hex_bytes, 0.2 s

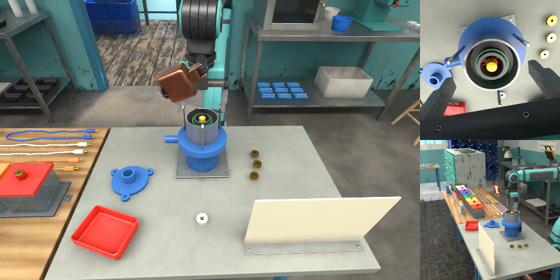R -17 355 538, -1 100 0, 100 1 4, 110. Camera 582, 1 66 75, 100 -2 0

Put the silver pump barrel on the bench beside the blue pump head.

7F9806914800800800000
